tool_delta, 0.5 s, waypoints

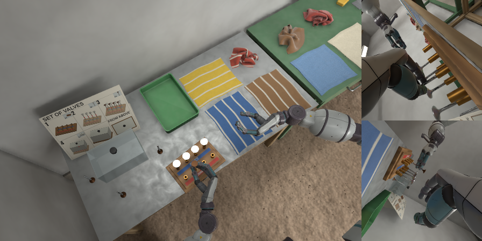R 234 1094 501, -90 1 44, -44 0 -90, 41, tips 21 27 153, 30 88 155, 6 89 154. L 0 1151 275, -63 -8 78, -78 -1 -63, 3, tips 21 -46 153, 30 -69 154, 5 -70 155. Base. Camera 1268, -6 91 42, 100 6 0

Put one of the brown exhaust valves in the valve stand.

R500500500500500500501t500500500 L511501498500500500497t500488496i500509497m500504499
